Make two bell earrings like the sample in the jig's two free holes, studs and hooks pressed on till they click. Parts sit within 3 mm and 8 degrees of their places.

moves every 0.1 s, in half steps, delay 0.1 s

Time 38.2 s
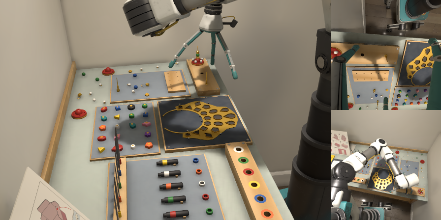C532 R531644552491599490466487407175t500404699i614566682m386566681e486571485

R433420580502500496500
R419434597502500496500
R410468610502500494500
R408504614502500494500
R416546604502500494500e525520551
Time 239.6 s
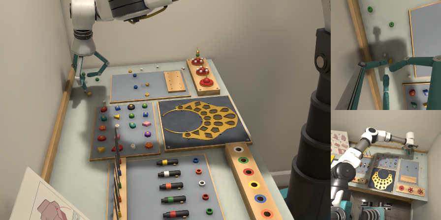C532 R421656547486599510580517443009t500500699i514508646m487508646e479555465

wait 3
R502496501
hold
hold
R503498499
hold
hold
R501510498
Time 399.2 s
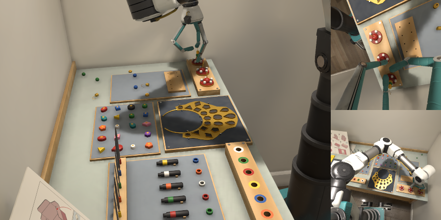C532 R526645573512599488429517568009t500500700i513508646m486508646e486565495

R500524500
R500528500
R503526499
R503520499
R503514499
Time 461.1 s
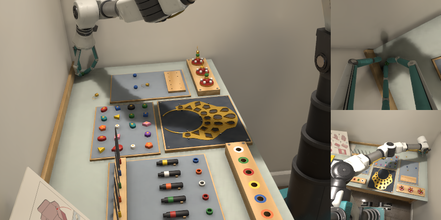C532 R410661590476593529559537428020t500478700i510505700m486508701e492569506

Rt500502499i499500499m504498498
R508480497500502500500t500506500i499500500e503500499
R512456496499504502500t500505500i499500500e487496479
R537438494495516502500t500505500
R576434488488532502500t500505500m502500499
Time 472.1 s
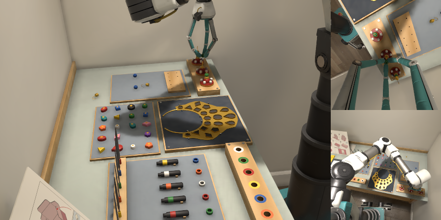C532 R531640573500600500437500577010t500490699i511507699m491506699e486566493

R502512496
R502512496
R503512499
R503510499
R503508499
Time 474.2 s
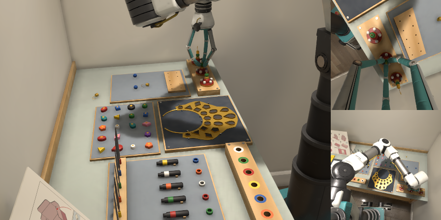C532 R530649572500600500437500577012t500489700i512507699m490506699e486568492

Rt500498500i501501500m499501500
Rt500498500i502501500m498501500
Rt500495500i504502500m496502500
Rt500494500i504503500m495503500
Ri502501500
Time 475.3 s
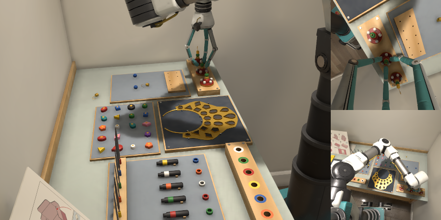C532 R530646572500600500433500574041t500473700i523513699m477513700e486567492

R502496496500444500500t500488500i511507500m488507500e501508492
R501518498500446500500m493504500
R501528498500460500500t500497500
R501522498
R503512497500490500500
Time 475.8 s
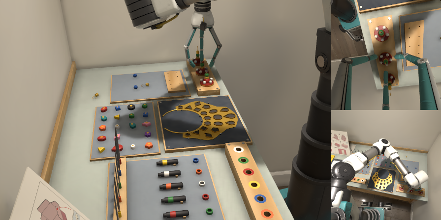C532 R530649572501600500415501552061t500463700i532519699m468518700e487570491

hold
hold
hold
R502506501
R502514501
R502524501499500502500
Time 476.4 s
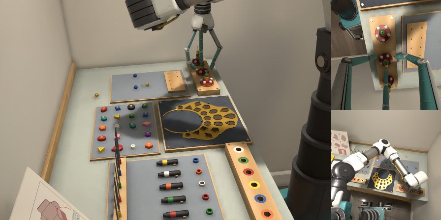C532 R530651572501600500414501551061t500463700i532519699m468518700e487570491

R502528501
R504526502
R502520501
R503512499
hold
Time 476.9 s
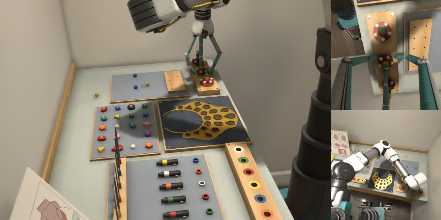C532 R530656572500600500414500551061t500463700i532519699m468518700e488572492

hold
hold
Rt500503500i498499500m502499500
Rt500505500i496498500m504497500
Rt500505500i496498500m504497500
Rt500505500i496497500m504498500
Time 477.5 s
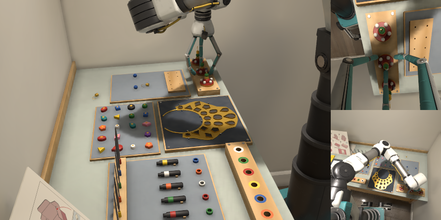C532 R530656572500600500414500551053t500468700i529517699m471516700e488572492

Rt500505500i496497500m505498500
Rt500505500i496498500m505498500
Rt500501500i496498500m500499500
Rt500502499i499500500m502499499
Rt500506498i495497499m507495498
Rt500511497i490494497m513492496
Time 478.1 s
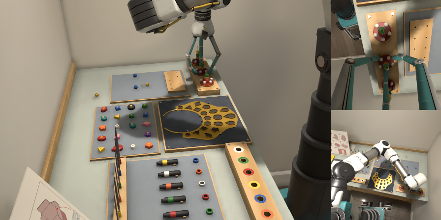C532 R530656572500600500414500551045t500472699i525515699m474515699e488572492

Rt500512497i486491496m515491496
hold
Ri487492496
Rm514491496
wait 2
R502498496500514500500
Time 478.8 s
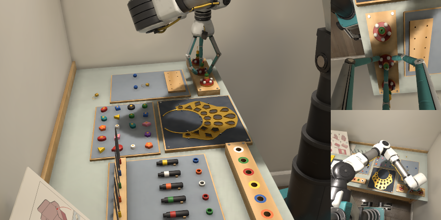C532 R530656572500600500414500551043t500473699i524514699m475515699e488572492

R502498496500526500500
R502498496500524500500
hold
R503498499500506500500
hold
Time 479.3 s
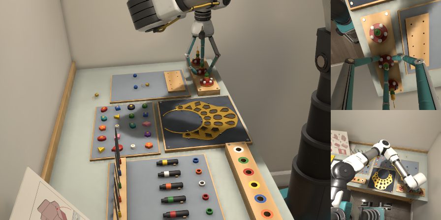C532 R530656572500600500421500561043t500473699i524513699m476515699e488571492

hold
Ri487494496m513490496
Rt500505499i493497498m507495498
Rt500500501i500499500m501500500
Rt500499500i501500500m499501500
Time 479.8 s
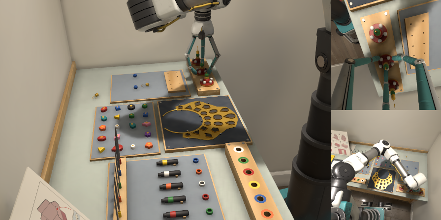C532 R530656572500600500421500561047t500471699i526515699m474516699e488571492

Rt500499500i501500500m499501500
Rt500498499i502501500m498501500
Rt500497500i502501500m498501500
Rt500498500
Rt500498500i502501500m499500500
R503494499
R503486499t500499500
R503474499m499500500
R501462498e494490493
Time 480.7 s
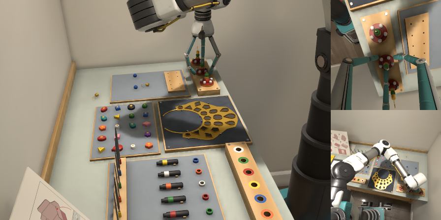C532 R530655572500600500421500561053t500467699i529516699m472517699e488571492

R501454498
R503450499
R503452499
R503460499
R503472499
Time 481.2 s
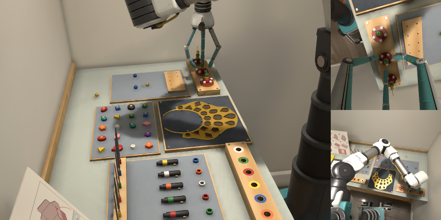C532 R530646572500600500421500561053t500467699i529516699m471517699e486568492

hold
hold
hold
hold
Rt500504500i489494500m512493500
hold
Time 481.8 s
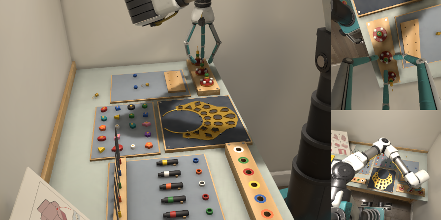C532 R530644572500600500421500561053t500467699i528516699m472517699e486567492

hold
hold
hold
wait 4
R497482497500488500500
R487470495500472500500
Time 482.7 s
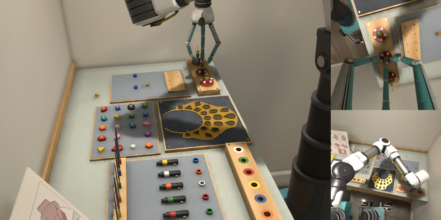C532 R530644572500600499420500561033t500471699i518510699m483510699e486567492

R467466491502444501500
R448474485502420501500
R434486482500398500500e484484455
R430494480500386500500e486488451
R432500481500378500500e488490454
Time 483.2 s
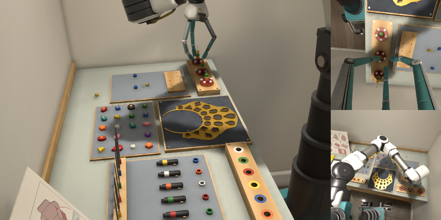C532 R521640570500600500402500518033t500471699i518510699m483510699e483564485

R436500482499376502500e489488459
R438502483499374502500e490488461
R440504484499372502500e492490467
R441504485500370500500e492490467
R442504483500370500500e494492467
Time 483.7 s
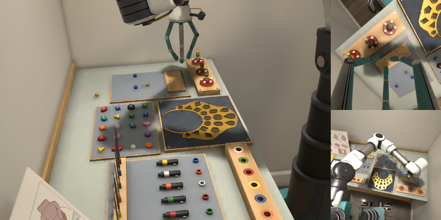C532 R507641566500600500423500436033t500471699i518510699m483510699e481562478

R444504484500372500500e493488469
R442504483499372502500e494488472
R441506485499372502500e494488472
R441506485501372503500e495490474
R438506483501372503500e494482478
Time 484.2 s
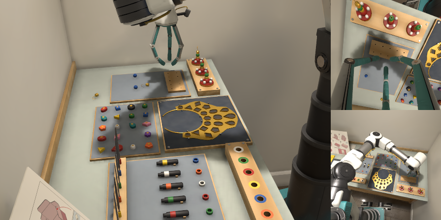C532 R495642563501600500504500400033t500471699i518510699m483510699e480560473

R438508483499374502500e493476475
R434510482500376500500
R434514482500382500500
R438522481500396500500
R448528485499412502500
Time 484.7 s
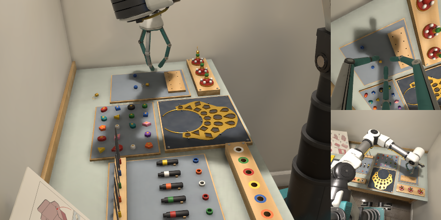C532 R482645560501600500579499438033t500471699i518510699m483510699e479556469

R468536489499440502500
R485540494501464503500
R496530498
hold
R501504498500498500500
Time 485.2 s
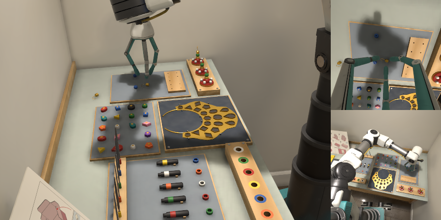C532 R476652559500600500595500469033t500471699i518510699m483510699e480558469

hold
hold
R503496499
R503500497
R500508494
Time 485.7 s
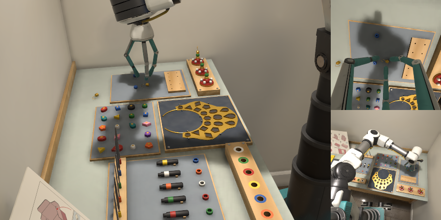C532 R476653558500600500595500469033t500471699i518510699m483510699e480558469

R500520489
R498530488
R500532489
R500528494
R502520496
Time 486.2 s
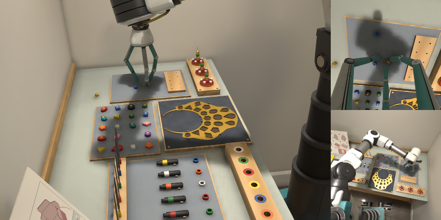C532 R475659557501600500595499469033t500471699i518510699m483510699e480559469

R503510499
hold
hold
hold
Ri497498501m503498501
hold
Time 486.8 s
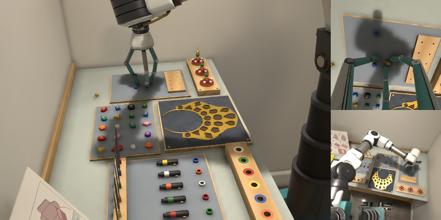C532 R475660557500600500595500469031t500471699i516509700m485509700e480560469

Ri497498501m503498501
Ri496498500m505497500
Ri495497500
Ri495497499m505497499
Ri495497500m506497499
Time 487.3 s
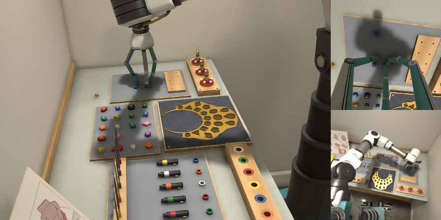C532 R475660557500600500595500469024t500471699i512506700m489506700e480560469

Ri494497499m506497499
Ri493498498m507497498
Ri491498497m509498497
Ri490499497m509499497
Ri490500497m510500497
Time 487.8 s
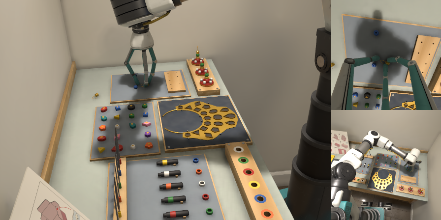C532 R475660557500600500595500469021t500471699i511505700m490504700e480560469

Ri489501497m510501497
hold
R503490499502504501500
R502476496505508498500
R502468496513522495500
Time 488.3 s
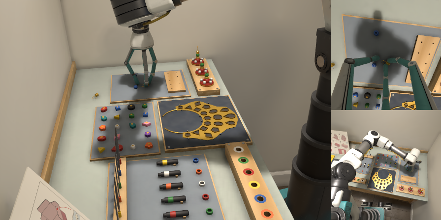C532 R475658557501600501594500467022t500471699i510507700m490505700e480559468

R500470496524542488500
R500482496535562484500
R495490496544576483500
R497494497551580486500
R495494496557580489500
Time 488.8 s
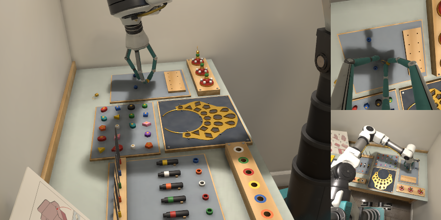C532 R476655558517596523570505429022t500471699i510507700m490506700e478550458

R497496497561578495500
R494496498563574500500
R496498498563570504500
R496500498563564509500
R498500499565560511500
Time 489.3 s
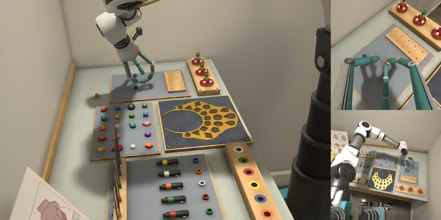C532 R476655559533582547533536413022t500471699i510507700m490506700e478544452

R501500498566558514500
R502498501569556515500
R501500503574552519500
R501500503577550523500
R501502503574542524500e508566529
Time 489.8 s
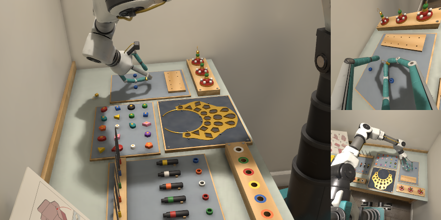C532 R476654560547559565496576435022t500471699i510507700m490506700e479550454

R501502503568536524500
R501510503553524519500
R501516503536516513500e512554533
R504518500
hold
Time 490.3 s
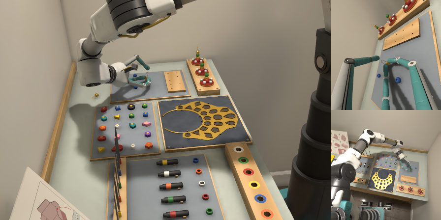C532 R476656561553541574477591467022t500471699i510507700m490506700e481560459

hold
hold
hold
R503498499
R502500496501500503500
R502502496
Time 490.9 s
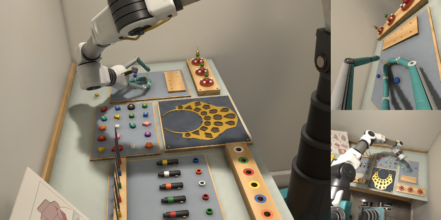C532 R476657561553540574476591467022t500471699i510507700m490506700e481561460

R502504496
R503506499500500500500
R503506499
R503504499
R503502497
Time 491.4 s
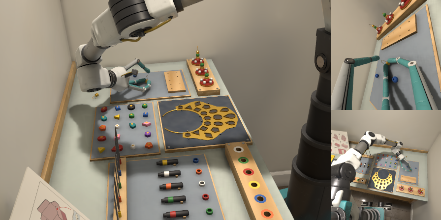C532 R476658561553540574476591467022t500471699i510507700m490506700e481562460

R503502497
hold
hold
hold
R504498500i504502500m496502500
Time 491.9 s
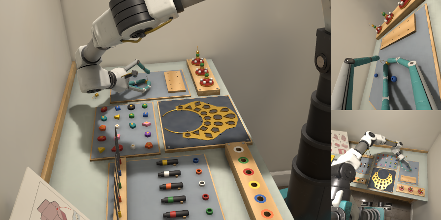C532 R476659561553540574476591467022t500471699i510507700m490505700e481563461

Ri503502499m497502499
Ri503502499m497503499
Ri504504500m497503500
Ri506506502m498502501
Ri505507502
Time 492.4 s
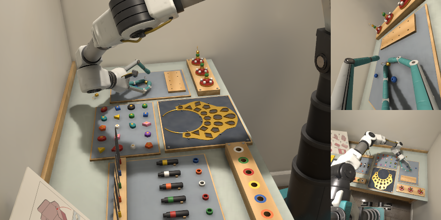C532 R476659561553540574476591467028t500471699i513508699m485508700e481563461

Ri503507502m501500502
Ri502507502m502499501
Ri500507502m503499501
Rm501499500
Rm499500499
Ri501507501
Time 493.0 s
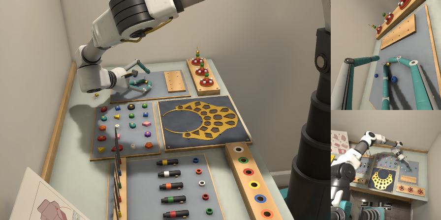C532 R476659561554540574476591467026t500471699i513508700m487507701e481563461

Ri502507501
Ri503508501
R497494492499500502500t500504500i503501499m498502499
R489482480t500510500
R485470474491500507500t500502500i497497498m504498498
R492462484477500514500t500512496i480488492m520489492
R502462496462498523500t500524490i465480482m534480482
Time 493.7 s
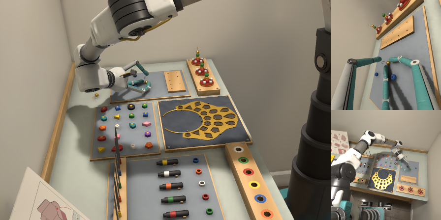C532 R474657558553543573475590465020t500477699i512507698m488506698e480557458

R509466506452498528500t500501502i508505503m492505503
R511470509448496533500t500493505
R512470513448496533500i512510504m489510504
R513470516449496535500i505503501m495503501
R512472518449496535500
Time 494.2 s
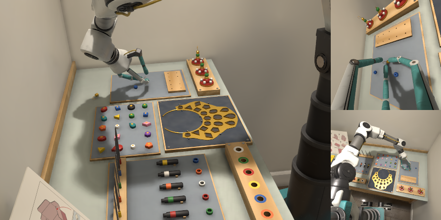C532 R475653558541574554460567438022t500482699i515509699m485509699e478543453

R511474520450494538500
R511476520450492538500
R511476520450492538500
R510476519451492536500
R510480519453494535500
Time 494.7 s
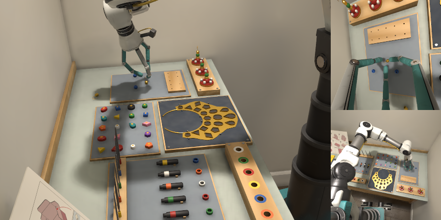C532 R476650560519595524450530419023t500482699i516509699m484509699e478547459

R510484517459494531500
R510496513469496524500
R506512507481498516500
R504520502
R503516499
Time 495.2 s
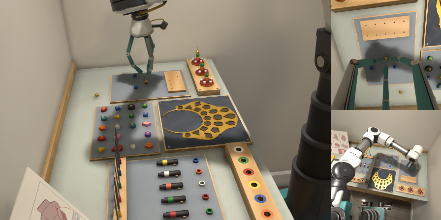C532 R476650561501600500450501414023t500482699i516509699m484509699e479554472

hold
hold
hold
hold
R502508496
R502518496
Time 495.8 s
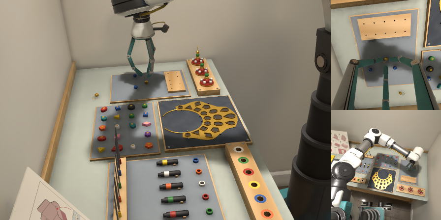C532 R476652561500600500450500414023t500482699i516509699m484509699e479555472

R502532496
R501536498
R501534498
R501526498
R503516499
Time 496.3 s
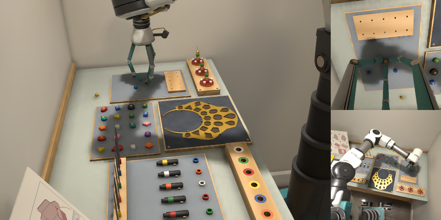C532 R476658561500600500450500414023t500482699i516509699m484509699e480557473

hold
hold
R503498499500498500500
hold
hold
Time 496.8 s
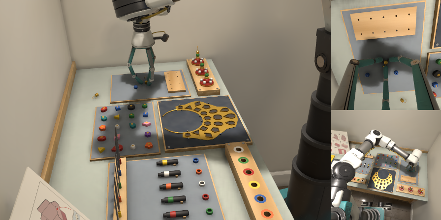C532 R476660561500600500450500413023t500482699i516509699m484509699e480558473

hold
Rt500505500i496498500m504498500
hold
Rt500505500i496498500m504498500
Rt500505500i496498500m504498500
Rt500505500i496498500
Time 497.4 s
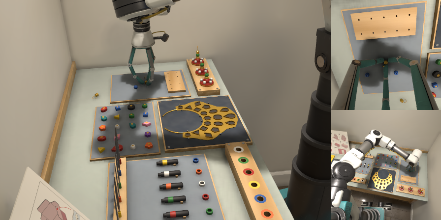C532 R476660561500600500450500413013t500488699i511507699m489506699e480558473

Rt500505500i496498500m504498500
Rt500503499i496498499m504498499
Rt500507497i491494496m510494496
Rt500511495i485491493m515491493
Rt500511495i485491493m516491493
